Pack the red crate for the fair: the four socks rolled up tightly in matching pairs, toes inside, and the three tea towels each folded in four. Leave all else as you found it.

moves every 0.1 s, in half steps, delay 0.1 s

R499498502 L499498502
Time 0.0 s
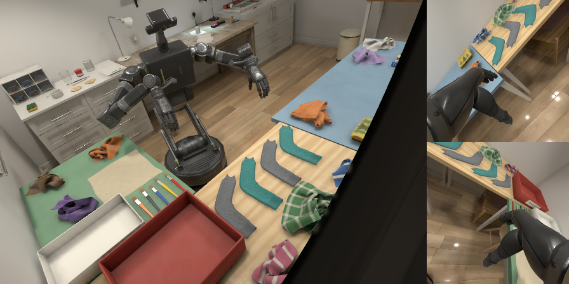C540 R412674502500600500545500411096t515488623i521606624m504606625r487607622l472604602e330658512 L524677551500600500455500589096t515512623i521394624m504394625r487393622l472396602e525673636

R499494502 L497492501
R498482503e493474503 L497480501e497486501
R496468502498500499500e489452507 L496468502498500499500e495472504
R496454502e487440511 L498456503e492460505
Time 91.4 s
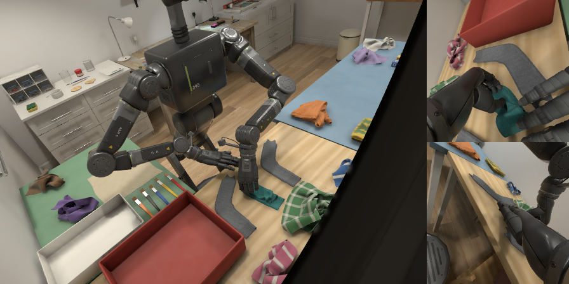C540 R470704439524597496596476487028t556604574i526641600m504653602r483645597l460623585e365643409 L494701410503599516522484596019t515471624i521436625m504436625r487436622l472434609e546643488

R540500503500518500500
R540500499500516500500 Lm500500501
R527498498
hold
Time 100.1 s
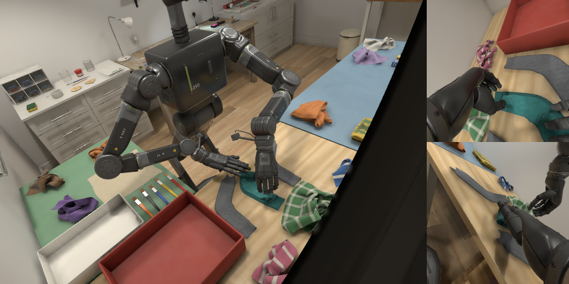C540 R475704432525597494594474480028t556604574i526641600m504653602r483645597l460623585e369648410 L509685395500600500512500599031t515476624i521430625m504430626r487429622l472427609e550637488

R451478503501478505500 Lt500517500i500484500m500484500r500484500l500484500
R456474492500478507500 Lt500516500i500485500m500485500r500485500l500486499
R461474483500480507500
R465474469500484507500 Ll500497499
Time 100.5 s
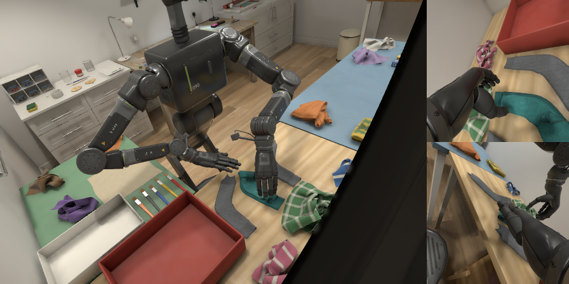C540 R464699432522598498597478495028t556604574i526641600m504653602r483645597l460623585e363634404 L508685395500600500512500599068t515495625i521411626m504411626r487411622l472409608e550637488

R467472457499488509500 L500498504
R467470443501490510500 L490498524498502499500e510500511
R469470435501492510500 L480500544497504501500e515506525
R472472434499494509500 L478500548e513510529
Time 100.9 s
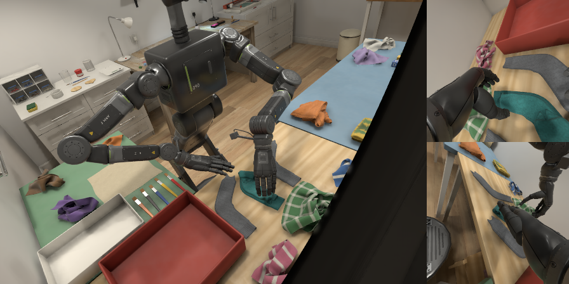C540 R456693421516599500599484504028t556604574i526641600m504653602r483645597l460623585e360616398 L507685398500600499513501599074t515498625i521409625m504409626r487409622l472407608e551637489

R477474437499494506500 L480502541497502501500
R479474438500494507500 L482502538497504501500
R482476440500494507500 L483502536
R486476442499494506500 L485504533500502500500
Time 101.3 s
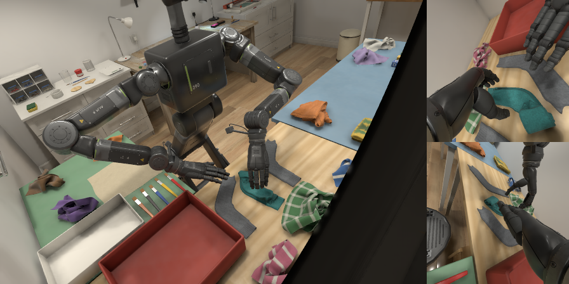C540 R451688408511599500599489508028t556604574i526641600m504653602r483645597l460623585e357603397 L503685406499600497516503599074t515498625i521409625m504409626r487409622l472407608e554639495

R487474441499494506500 L484504535499504502500
R488470439500492507500 L485506537497504501500
R491468441500494507500 L485508537497504501500
R495468446501500503500 L484508535497504501500
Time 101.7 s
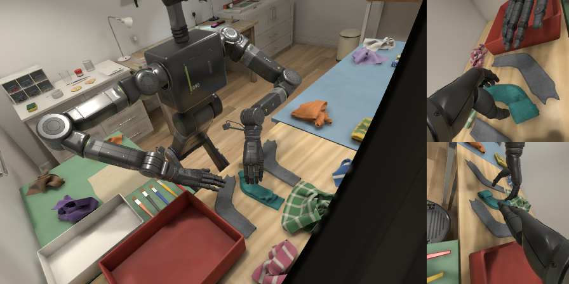C540 R448682394506600500599494513028t556604574i526641600m504653602r483645597l460623585e355597398 L499687414499600496518504598074t515498625i521409625m504409626r487409622l472407608e555642500

R496470449500504500500 L486508531497504501500
R498470450500504500500 L489508526497504501500
R500470449499504502500 L492508521497504501500
R501470452499506502500 L498510515497504501500
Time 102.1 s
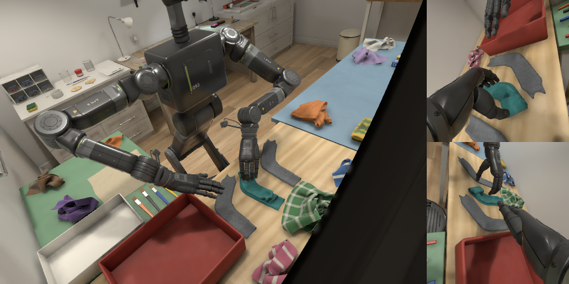C540 R447676383506600500599494511028t556604574i526641600m504653602r483645597l460623585e355595399 L496689419499600494521506598074t515498625i521409625m504409626r487409622l472407608e555645505

R505470454500506500500 L501510510497504501500
R508470456500504500500 L500512507
R511472458500504500500 L501514505
R513472459500506500500 L501516505e500500500
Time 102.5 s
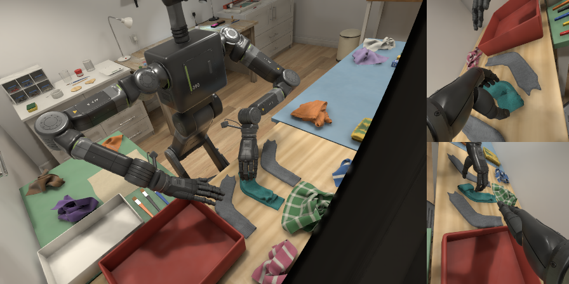C540 R448670373505600500600495508028t556604574i526641600m504653602r483645597l460623585e355596398 L496691421498600492523508597074t515498625i521409625m504409626r487409622l472407608e555646507

R513478471 L502518504
R507488488 L502520504
R503496499 L502522504503500499500
L502522504
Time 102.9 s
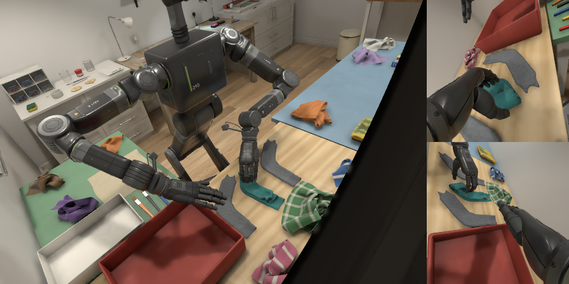C540 R450667367506600500600494506028t556604574i526641600m504653602r483645597l460623585e357598397 L496696422498600493523507597074t515498625i521409625m504409626r487409622l472407608e555647508

L501524503
L501526503
L501520503
hold
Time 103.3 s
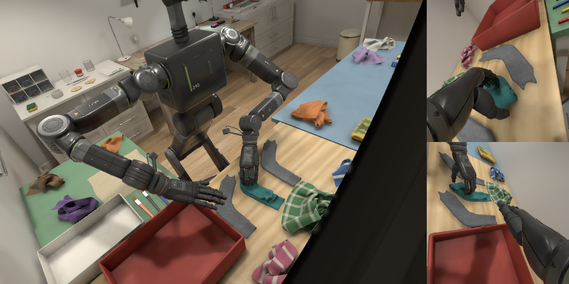C540 R450667367506600500600494506028t556604574i526641600m504653602r483645597l460623585e357598397 L496701422499600494523506597074t515498625i521409625m504409626r487409622l472407608e554649509

hold
L502500501
hold
L501498503i500501500r500503500l500503501
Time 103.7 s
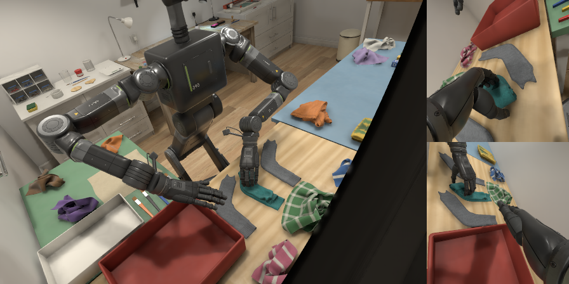C540 R450667368506600500600494506028t556604574i526641600m504653602r483645597l460623585e357598397 L496702422499600494523507597074t515498625i521409625m504409626r487409622l472407608e553649509

Lt501495500i500503500m500501499r500505500l500505501
L501498505497500501500t500499500i500502500m500502500r500501500l500501500
L503500507m500501500r500503500l500502500
Lt500496500i500503500m500502500r500504500l500503500
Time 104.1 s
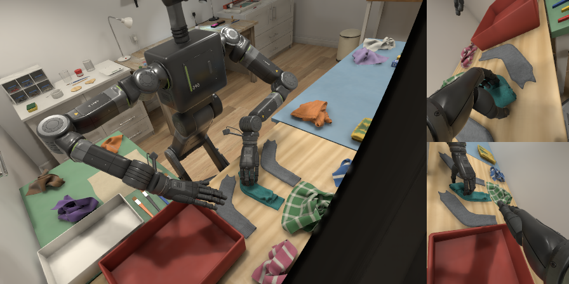C540 R450667367506600500600494506028t556604574i526641600m504653602r483645597l460623585e357598397 L496702423498600493523508597070t515496625i521411625m504410625r487412622l472410609e553649510

L502498504499500502500t500499500i500502500m500502500r500501499l500502501
L501498505497500501500t500496500i500505500m500505500r500504500l500503500
L501498505497500501500t500496500i500505500m500505500r500502500
L501498505i500505500m500505500r500505500l500504500
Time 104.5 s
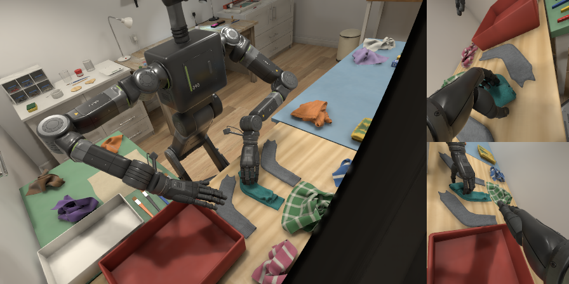C540 R450667368506600500600494506028t556604574i526641600m504653602r483645597l460623585e357598397 L496702423498600491523509597064t515493625i521415625m504413625r487415622l472414609e554650512

L501498505497500501500t500496500i500504500m500505500
L501500505t500496500i500505500m500505500r500504500l500504500
L501500505t500496500m500505500r500503500
L504500505t500496500i500505500m500505500r500504500l500504500
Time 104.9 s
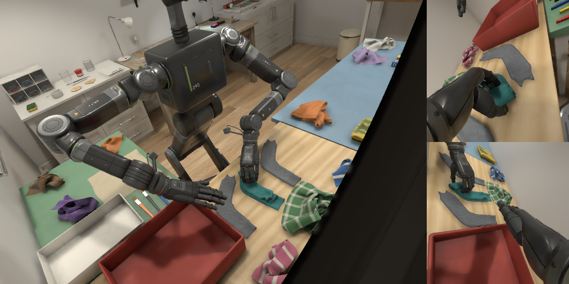C540 R450667368506600500600494506028t556604574i526641600m504653602r483645597l460623585e357598397 L496702424498599490523510597054t515489625i521420625m504419625r487420622l472418609e554650513

L504500505497500501500t500496500m500504500r500503500l500503500
L501500505t500496500i500504500m500505500r500505500l500504500
L501500505497500501500t500496500i500503500
L501500505t500495500i500504500m500505500r500505500l500504500
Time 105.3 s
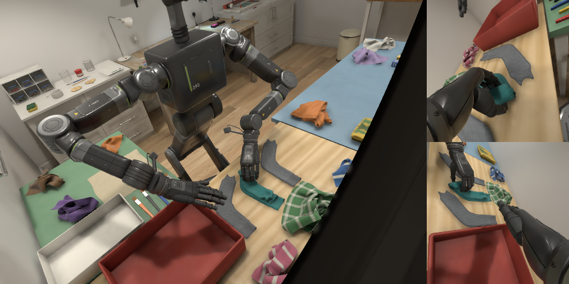C540 R450667368506600500600494506028t556604574i526641600m504653602r483645597l460623585e357598397 L497702425497599489523511597045t515485625i521425625m504425625r487425622l472423609e554650514

L501500505497500501500t500495500r500503500
Lt500495500i500505500m500504500r500504500l500505500
L502500504497500501500t500495500m500503500
L502500504t500495500
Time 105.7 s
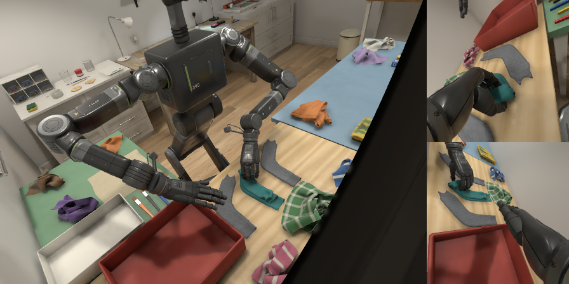C540 R450667368506600500600494506028t556604574i526641600m504653602r483645597l460623585e357598397 L497702426497599488523513597036t515480625i521430625m504429625r487429622l472427609e554651516

Lt500495499i500502499r500505500l500505500
Lt501490498i500505499m500503499r500507500l500506500
Lt501486497i500508499m500505499l500506500
Lt501490498i500506499m500504499
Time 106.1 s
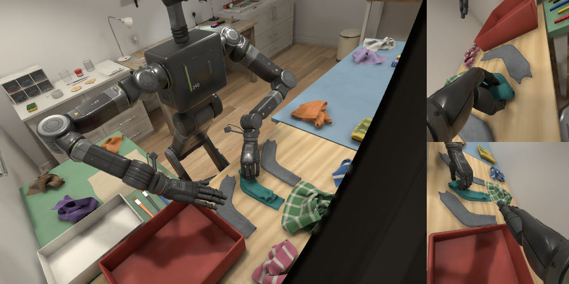C540 R450667368506600500600494506028t556604574i526641600m504653602r483645597l460623585e357598397 L497702426497599487522513597025t515473623i521434625m504432625r487435622l472433609e554651517

Lt500493498i500504499m500503499r500502500l500503500
Lt500496499i500503499m500503499r500503500l500503500
Lt500498500m500503500
Lt500502501i500501501m500501501
Lt500503501i500500501r500502500l501501500
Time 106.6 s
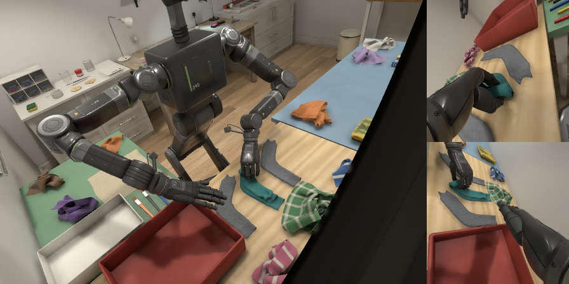C540 R450667368506600500600494506028t556604574i526641600m504653602r483645597l460623585e357598397 L497702426497599487522513597012t516465622i521439624m504437624r487440622l472438609e554651517

Lt500503501m500501500r500502500l501502500
Lt500502501m500501500r500503500l500503500
Lt500502501
hold
L502498501497500501500
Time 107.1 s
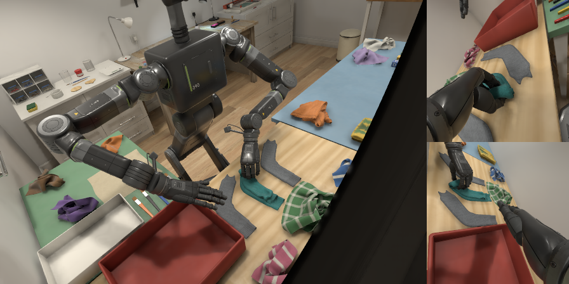C540 R450667368506600500600494506028t556604574i526641600m504653602r483645597l460623585e357598397 L497702426497599487522513597016t515470624i521439625m504438625r487443622l472441609e554651517

L502498504492500502500t500501500i500498500m500499500r500497500l500497500
L501498505484500504500i500497500m500498500r500494500l500494500
L501498505481500505500t500502500i500496500m500497500r500492500l500492500
L501496505481500505500t500500501i500499500m500499500r500495500l500495500
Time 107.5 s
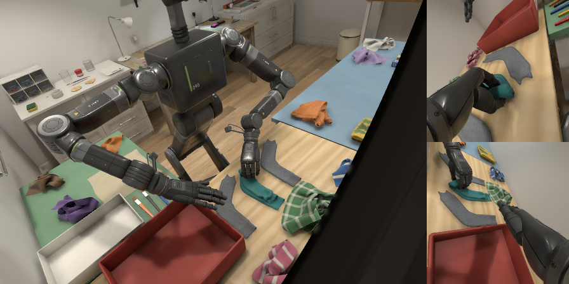C540 R450667367506600500600494506028t556604574i526641600m504653602r483645597l460623585e357598397 L497702426495598479522521595019t515471624i521436625m504436625r487439622l472437609e554652520

L501496505481500505500t500498500r500501500l501500500
L502498504481500505500t501493499i500503500m500502500r500505500l500505500
Lt501488497i500505499m500503500
Lt501487496i499506498m500504499
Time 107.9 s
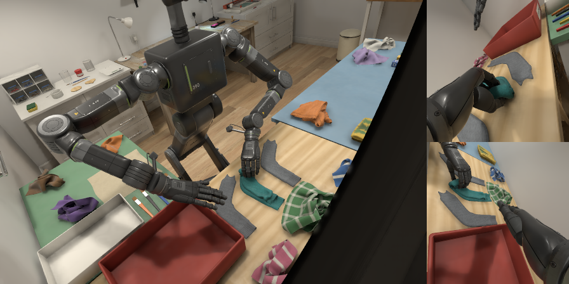C540 R450667368506600500600494506028t556604574i526641600m504653602r483645597l460623585e357598397 L497701426492594467521534591016t515468624i521437625m504436625r487439622l472437609e552655528

Lt501489497i499506499r500502500l500502500
L500500500m500503499
Li500505499
L502500501i500506498m500503499r500502500l500502500
Lt501492497m500503499
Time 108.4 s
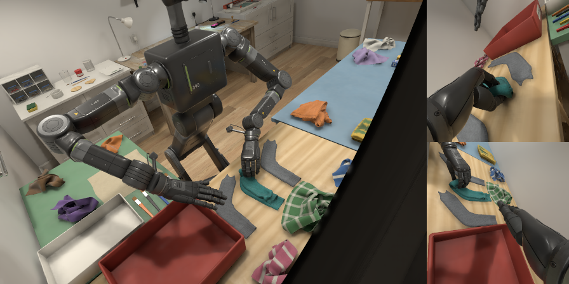C540 R450667368506600500600494506028t556604574i526641600m504653602r483645597l460623585e357598397 L497701426492594466521535591007t515462623i521440625m504439624r487442622l472440609e551656529

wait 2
L501498498504500500500
L500496496516498496500
L501494491529498494500
L497494489535498493500
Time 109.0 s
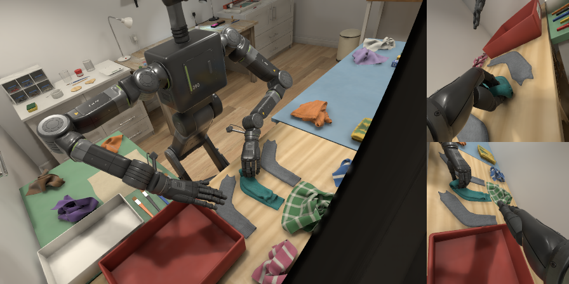C540 R450667368506600500600494506028t556604574i526641600m504653602r483645597l460623585e357598397 L497701426493595471521530593007t515462622i521440625m504440624r487443622l472441609e552655526

L499494490535498493500e510468422
L498494492535498493500
L501494491537496492500
L501494491537496492500
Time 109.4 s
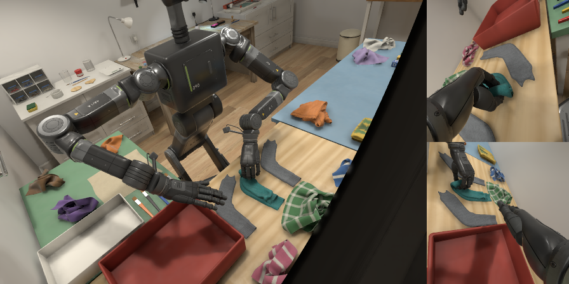C540 R450667367506600500600494506028t556604574i526641600m504653602r483645597l460623585e357598397 L497700424499600496520504598007t515462622i521440624m504440624r487443622l472441609e554649510

L499494490535498493500
L499494490535498493500
L499494490535498493500
L499496490534496495500
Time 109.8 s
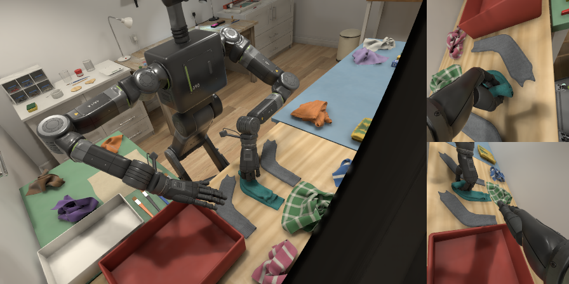C540 R450667367506600500600494506028t556604574i526641600m504653602r483645597l460623585e357598397 L497700423504597523518477596007t515462622i521440624m504440624r487443622l472441609e551643496

L499498490535496496500
L499498490535496496500
L497496489535496496500
L499498490535496493500
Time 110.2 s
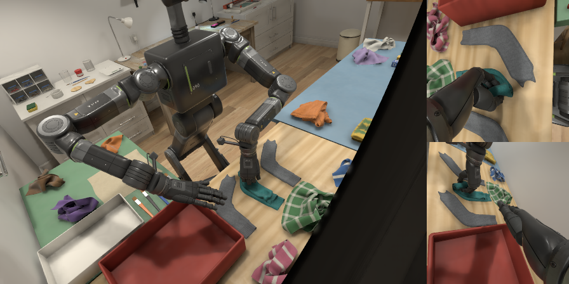C540 R450667367506600500600494506028t556604574i526641600m504653602r483645597l460623585e357598397 L496699422506588547514453587006t515462622i521440624m504440624r487443622l472441609e544640483

L500498488534496495500
L499500490535496496500
L499500490535496496500
L499500490534496495500
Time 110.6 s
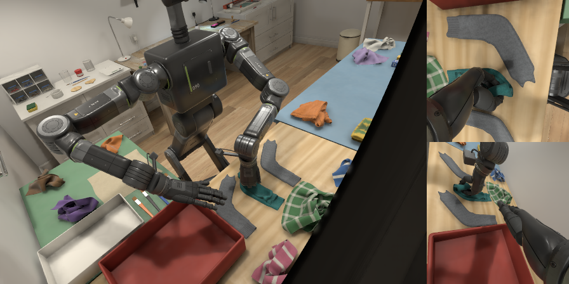C540 R450667367506600500600494506028t556604574i526641600m504653602r483645597l460623585e357598397 L496699420507572569509431572006t515461622i521440624m504440624r487443622l472441609e534636472

L500500493531496495500
L501498498518498497500
hold
hold
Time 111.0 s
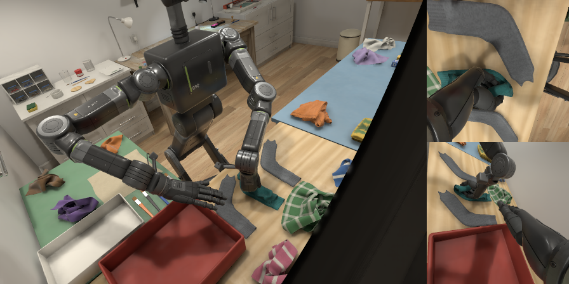C540 R450667367506600500600494506028t556604574i526641600m504653602r483645597l460623585e357598397 L496698419507556583506417556006t515461622i521440624m504441624r487443622l472441609e521633464

hold
hold
L499500502500498500500
L499498497498492499500
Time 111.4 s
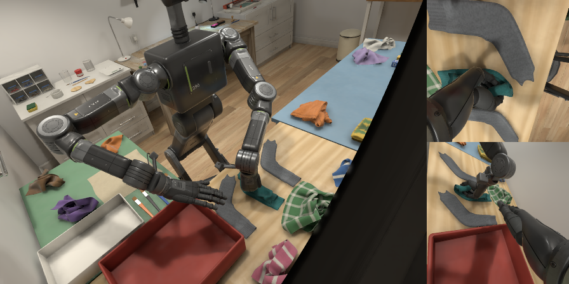C540 R450667368506600500600494506028t556604574i526641600m504653602r483645597l460623585e357598397 L496698419507556582505417556006t515461622i521440624m504441624r487443622l472441609e521633464

L500498496496484500500
L503498495496480500500
L503498495496482500500
L503498495496482500500
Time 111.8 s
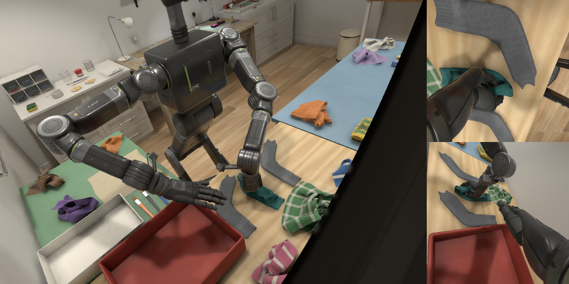C540 R450667367506600500600494506028t556604574i526641600m504653602r483645597l460623585e357598397 L496698418500558582500418558006t515461622i521440624m504441624r487443622l472441609e522633465

L502498497496482500500
L500498496496480500500
L500498496493482500500t501492498e513496506
L501498494485488498500t501496499i500503499m500501500r500499500l500499500
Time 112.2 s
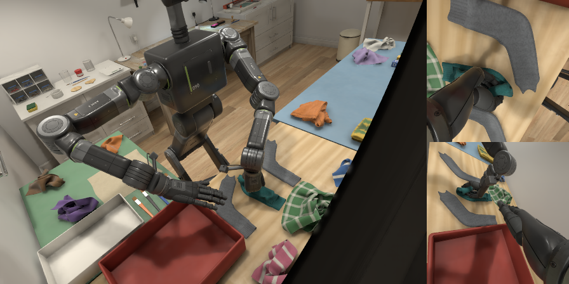C540 R450667367506600500600494506028t556604574i526641600m504653602r483645597l460623585e357598397 L495698416489560579491420560006t515461622i521440624m504441624r487443622l472441609e524634466

L505498491475496494500t501503501i500499500m500498501r500495500l500495500
L503500490468500495500t500508502i500497501m500496501r500493500l500493500
L502498492468500495500t500509502i500496501m500495501r500493500l501493500
L502498492471500494500t500509501i500495501m500495501r500495500l501495500
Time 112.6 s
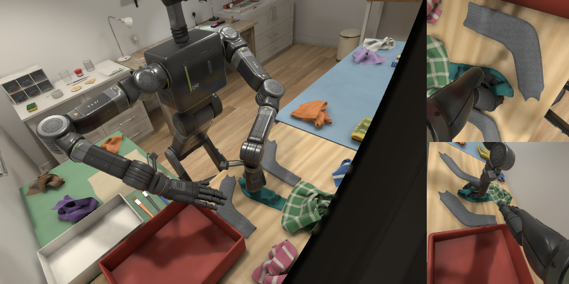C540 R450667367506600500600494506028t556604574i526641600m504653602r483645597l460623585e357598397 L496699413487573567486432572011t515465623i521438625m504439625r487439622l472437609e531635470

L502500492471500494500t500504500i500498500
L501498494468500495500t500503500i500497500m500497500r500497500l500497500
L501496498466500494500
L502496501466500494500t500503500i500497500m500497500r500497500l500497500
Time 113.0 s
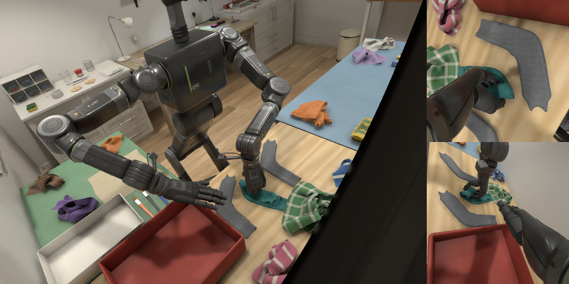C540 R450667367506600500600494506028t556604574i526641600m504653602r483645597l460623585e357598397 L496699411490587549483450585023t515472624i521435625m504434625r487434622l473432609e538637476

L502498501466500494500
L500498500468500495500t500503500i500497500m500497500r500497500l500497500
L500496500468500495500
L502496501466500494500t500503500i500497500m500497500r500497500l500497500
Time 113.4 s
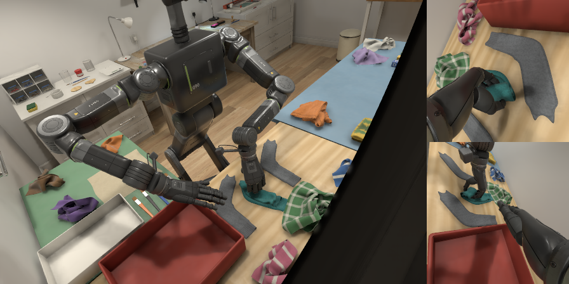C540 R450667368506600500600494506028t556604574i526641600m504653602r483645597l460623585e357598397 L497699409495596526482473595028t515475624i521432625m504431625r487431622l473429609e544639483

L502498501469500493500e515512525
L501498503481500496500l500498500
Li500499500
hold
